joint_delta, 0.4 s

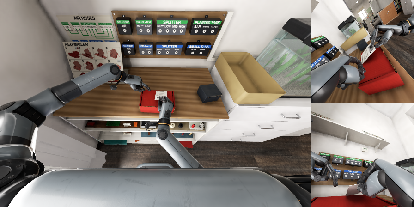R joints -13 13 -45 115 78 49 -56, 507 -36 925, 93 20 -30, 36 -46 81, 0, tips 16 37 123, 24 48 124, 6 44 67, -13 42 59. L joints 46 56 -51 98 101 -50 -43, 580 102 911, 3 -17 -98, -22 96 -17, 0, tips 35 -78 95, 30 -111 120, 6 -40 65, -13 -38 60. Torso joints 680. Base. Head 0 55. Camera 122 1 1424, 57 0 -82, 0 -100 0

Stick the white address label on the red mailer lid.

R507502482450467529552500t503508497i500498500m500500499r500500499 Lt500500500i500500500m500500500r500500500 B500500500
